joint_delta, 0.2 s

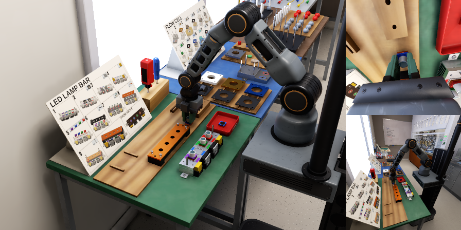R joints 3 41 110 0 29 88, 485 -22 38, 0 0 -100, -100 0 0, 20. Torso joints 586. Base. Camera -155 1264 1029, 40 -72 -56, -87 -48 0

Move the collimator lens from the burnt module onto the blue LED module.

R501502501500497500518 B500500500
